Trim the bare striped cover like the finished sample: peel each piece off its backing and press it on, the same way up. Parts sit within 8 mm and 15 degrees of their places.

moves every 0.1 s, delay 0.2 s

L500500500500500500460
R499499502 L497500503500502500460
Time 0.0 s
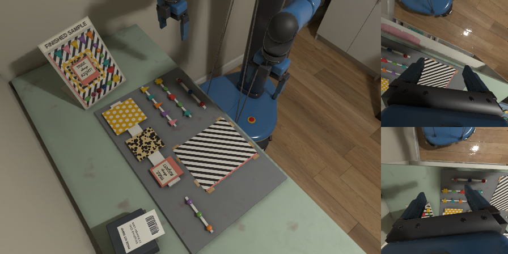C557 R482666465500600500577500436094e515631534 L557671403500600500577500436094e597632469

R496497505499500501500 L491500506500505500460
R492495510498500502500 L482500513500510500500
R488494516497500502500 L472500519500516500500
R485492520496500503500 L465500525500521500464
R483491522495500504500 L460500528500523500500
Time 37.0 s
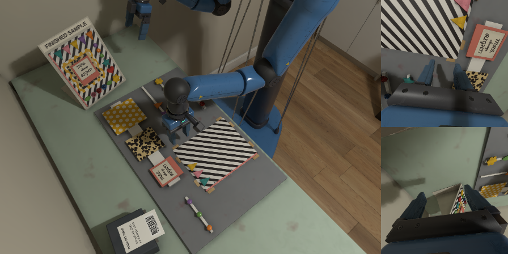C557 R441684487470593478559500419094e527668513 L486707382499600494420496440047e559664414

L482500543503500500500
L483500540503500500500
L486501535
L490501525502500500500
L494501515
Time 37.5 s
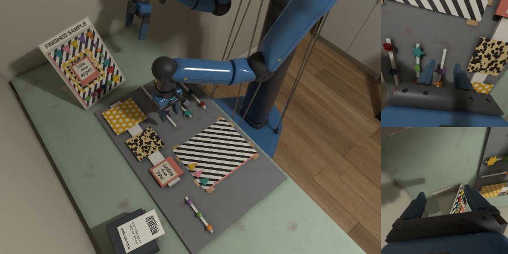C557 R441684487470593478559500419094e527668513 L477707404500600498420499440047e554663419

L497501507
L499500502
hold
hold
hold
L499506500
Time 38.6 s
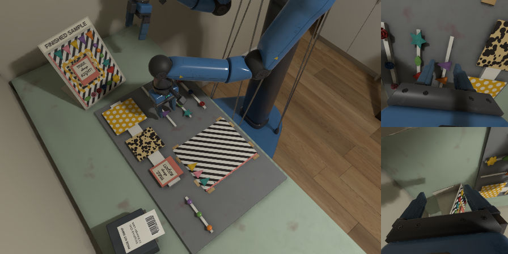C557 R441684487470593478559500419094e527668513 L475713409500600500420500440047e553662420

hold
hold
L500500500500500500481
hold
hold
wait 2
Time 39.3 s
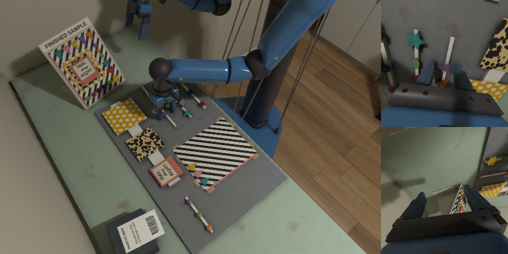C557 R441684487470593478559500419094e528668513 L475715409500600500420500441047e553662420

hold
hold
L500498500500500500494
L501495499
L503490495
L506487489
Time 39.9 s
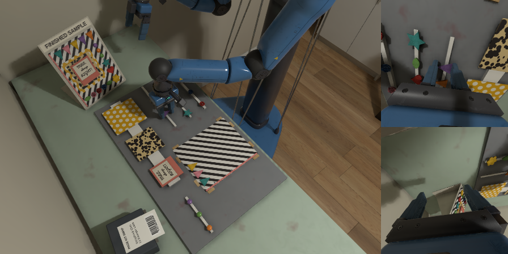C557 R441684487470593478559500419094e528668513 L474714409500600500420500441033e553662420

L509488479
L513491470
L516494463
L518497460
L518500459
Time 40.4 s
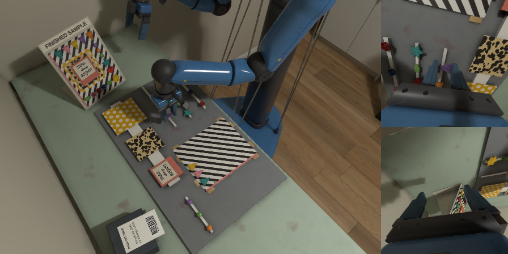C557 R441684487470593478559500419094e527668513 L478709400500600500420500441033e555663418

L518500459
L518500459
L518502460
L517504463
L514505467
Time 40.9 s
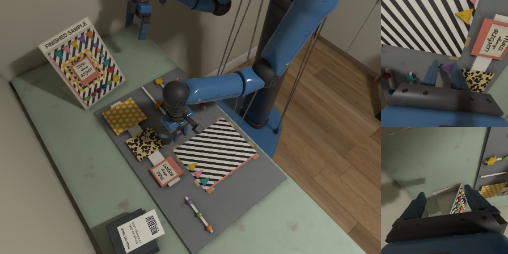C557 R441684487470593478559500419094e528668513 L488708377500600500420500441033e559663412

L510506476
L507507485
L504505493
hold
L500500500
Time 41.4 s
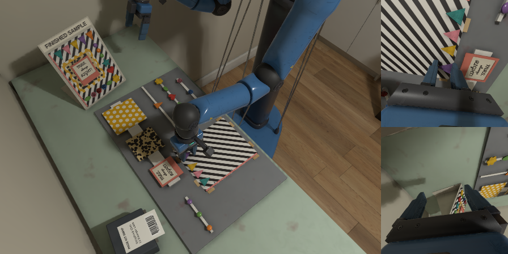C557 R441684487470593478559500419094e528668513 L495712362500600500420500441033e560663407

hold
hold
hold
L500505500
L501510501
L501509501
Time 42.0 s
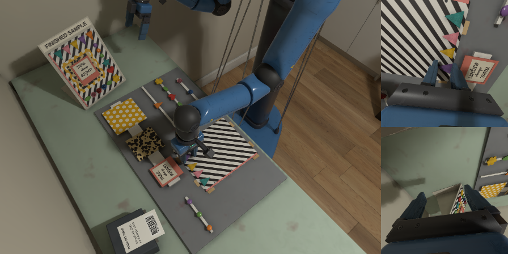C557 R441684487470593478559500419094e528668513 L495713361500600500420500441033e560663407

L500506500500500500510
L500503500500500500506
hold
hold
hold
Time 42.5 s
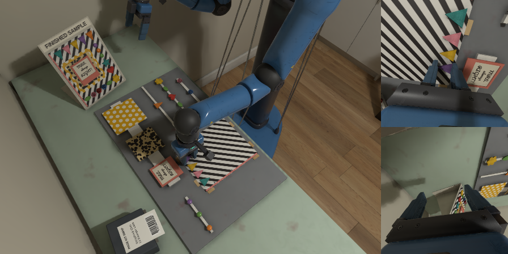C557 R441684487470593478559500419094e528668513 L495716361500600500420500441033e560663407

hold
L500499500
L500494500
L500490498499500501474
L497491490493500501500
L496496482488500501500
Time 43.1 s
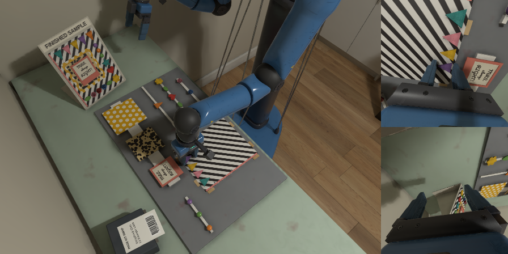C557 R441684487470593478559500419094e528668513 L495714361500600500420500441032e560663407

L496498487491500501500
L499499496497500501500
hold
L501500500500500500494
hold
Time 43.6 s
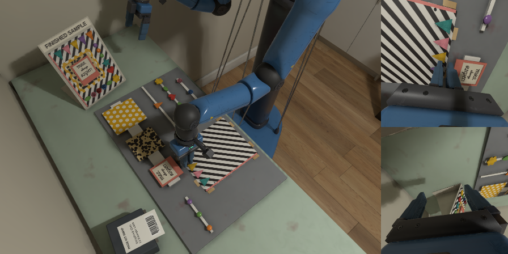C557 R441684487470593478559500419094e528668513 L494713356498599488420491441013e561663408

L500500500
hold
hold
L500502500
L500505500
L500506500
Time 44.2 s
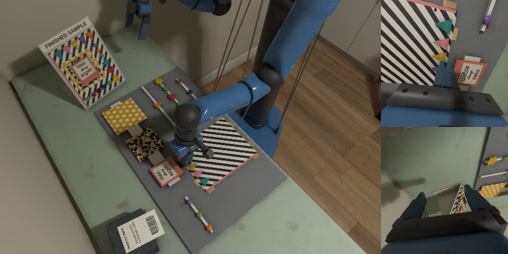C557 R441684487470593478559500419094e528668513 L494713356498599488420491441004e561663408

L500505500
L500499500
L500495500
L500497500
L500502500
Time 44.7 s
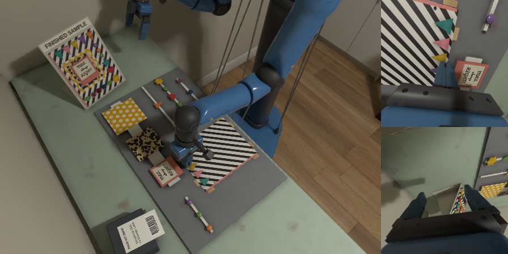C557 R441684487470593478559500419094e528668513 L494714356498599488420491441004e561663408

L500505500
L500506500
hold
hold
hold
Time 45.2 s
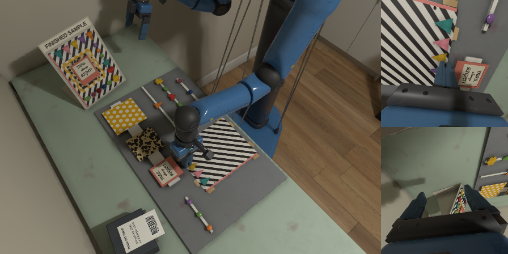C557 R441683487470593478559500419094e527668513 L494715356498599487420491441004e561663408

L501497500
L500490501500500500540
L497485506500500500540
L495485513501500500540
L491488524501500500540
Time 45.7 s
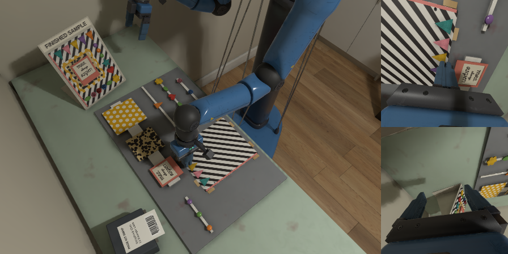C557 R441684487470593478559500419094e527668513 L494712356498599488420491441004e560663408

L486491534502500500540
L482494540503500499526
L481497544503500499500
L481499546503500500500
L481500546503500500500
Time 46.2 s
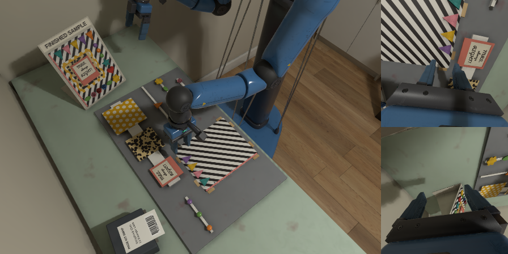C557 R441684487470593478559500419094e527668513 L487707373499600491420494441047e558663413

L481500545503500500500
L481500545503500500500
L480500546503500500500
L480500545503500499500
L482501542
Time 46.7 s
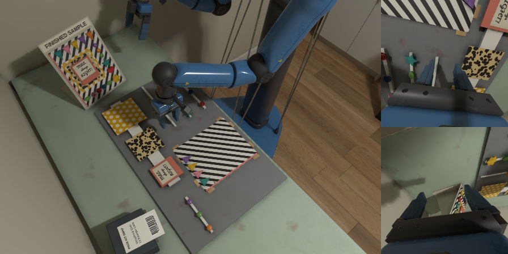C557 R441684487470593478559500419094e527668513 L476707398499600496420497441047e553662419

L485501537502500500500
L489501526503500500500
L493501516
L497500508
hold
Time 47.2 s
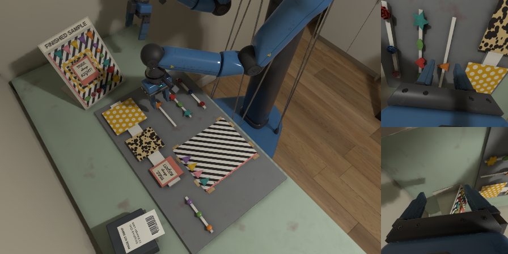C557 R441684487470593478559500419094e527668513 L468707417501600499420500440047e547660423

L500500500
hold
hold
hold
L500506500
L500512499
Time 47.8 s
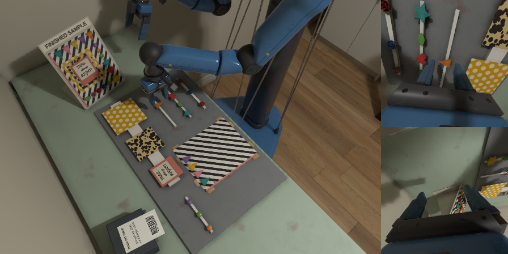C557 R441684487470593478559500419094e528668513 L467708419500600500420500440047e546659423

L500514499
L500513500
L501509500
L500505500
L500502500
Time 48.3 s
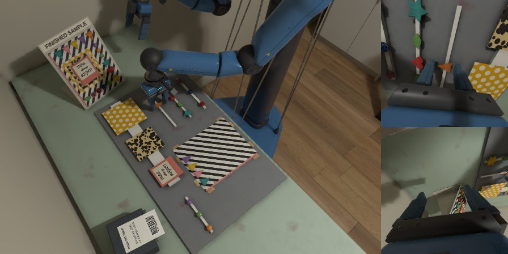C557 R441684487470593478559500419094e528668513 L467714419501600500420500440047e547660423

hold
L500500500500500501481
hold
L500500500500500500500
hold
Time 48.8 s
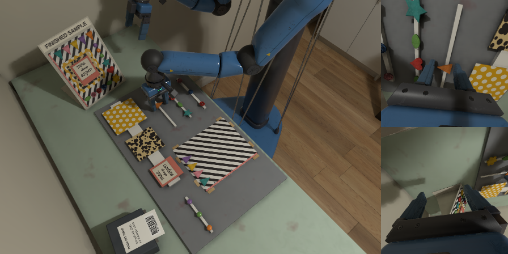C557 R441684487470593478559500419094e527668513 L467715419500600500420500440047e547660423

hold
L500499500
hold
L500498500500500500494
L501495499
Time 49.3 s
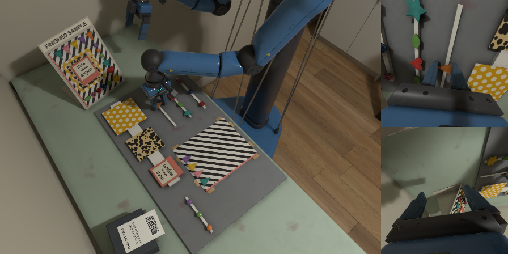C557 R441684487470593478559500419094e528668513 L467715419500600500420500440033e547660423

L503490495
L506488488
L510488477
L515490468
L518494461
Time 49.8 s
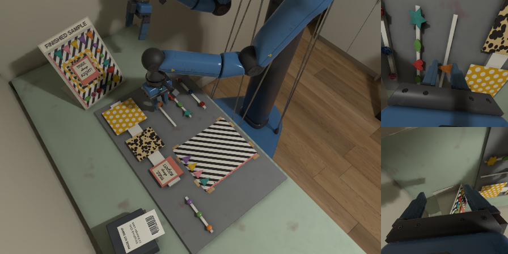C557 R441684487470593478559500419094e527668513 L469711415500600500420500440033e548660422

L520498458
L520499457
L520500456
L520501456
L520502457
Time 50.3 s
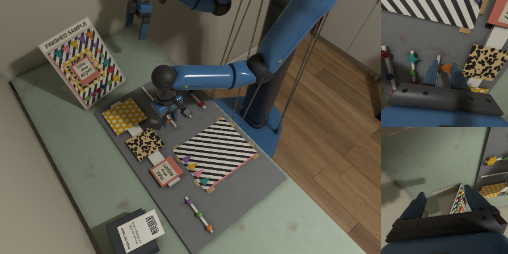C557 R441684487470593478559500419094e528668513 L479708392500600501420500440033e554662416

L518504460
L516506465
L512506475
L507506484
L503505492
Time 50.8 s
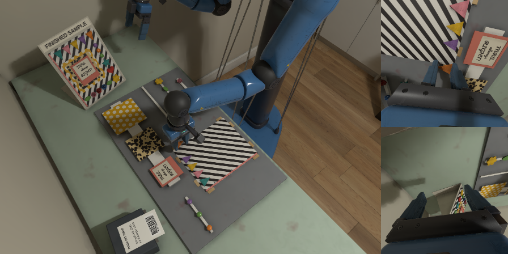C557 R441684487470593478559500419094e528668513 L489710371500600501420500440033e558663410

hold
hold
hold
hold
L501505500
L501510501
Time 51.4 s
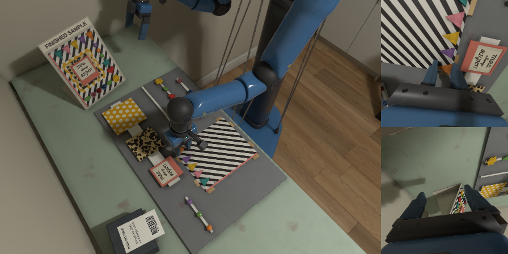C557 R441684487470593478559500419094e527668513 L490712368500600500420500440033e558663409

L500509501
L500506500500500500510
L500503500500500500506
hold
hold
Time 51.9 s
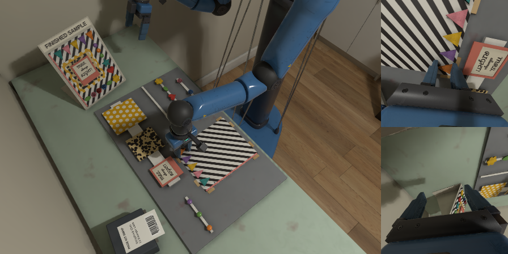C557 R441684487470593478559500419094e528668513 L490716368500600500420500440033e559663409

L500499500
L500494500
L500490498499500500474
L498492490493500501500
L496495482488500502500
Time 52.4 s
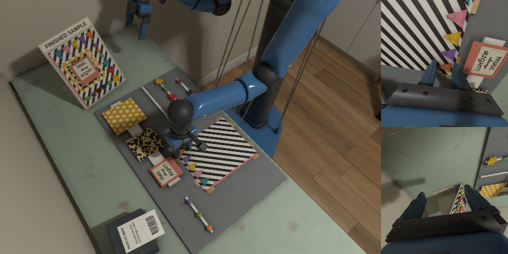C557 R441684487470593478559500419094e528668513 L490714368500600499420500440025e559663409

L497498487491500501500
hold
hold
L500500500500500500494
hold
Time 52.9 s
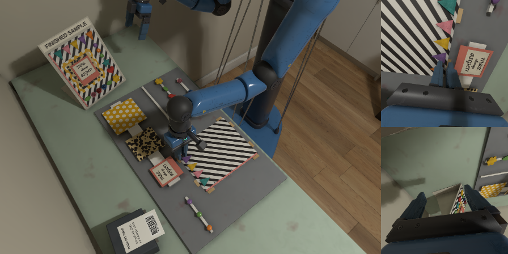C557 R441684487470593478559500419094e528668513 L489713363498599488420491441013e559663410

hold
hold
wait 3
L500502500
L500505500
L500506500
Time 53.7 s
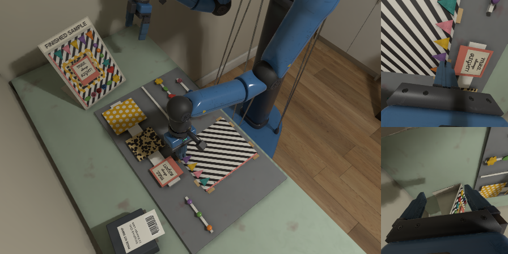C557 R441684487470593478559500419094e528668513 L489713363498599488420491441004e559663410

L500505500
L500499500
L500495500
L500497500
L500502500
